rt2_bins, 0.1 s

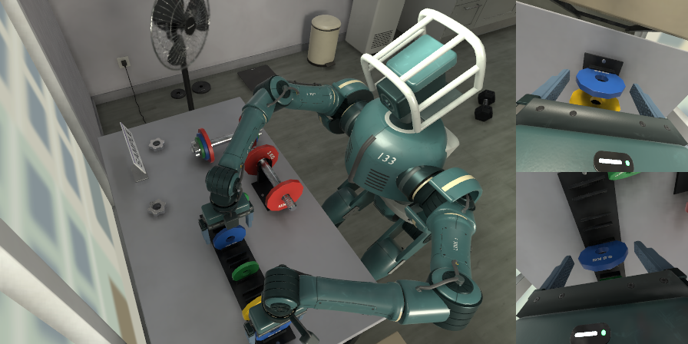R 552 -5 928, 0 0 -100, -100 0 0, 110. L 552 268 930, 0 0 -100, 100 1 0, 110. Base. Camera 698 468 1732, -29 -59 -75, -90 44 1

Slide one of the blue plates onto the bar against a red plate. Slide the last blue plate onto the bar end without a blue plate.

0 128 128 122 128 128 128 0 128 128 123 128 128 128 0 128 128 128
